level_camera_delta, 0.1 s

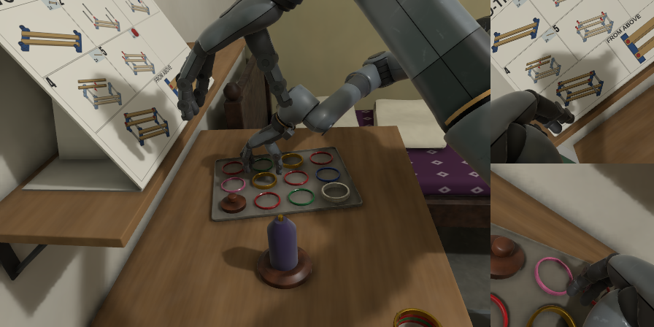R -12 564 878, 0 100 -1, -93 0 37, 73, tips 17 2 123, 28 91 125, 6 92 125, -17 92 121. L -29 186 459, 0 100 0, 99 0 -16, 96, tips 17 13 122, 29 -106 123, 6 -107 125, -18 -107 121. Camera 617, -6 53 85, 99 11 0

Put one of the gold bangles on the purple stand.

R502511503500501500501t500500500i500500500m500500500r500500500 L500500500
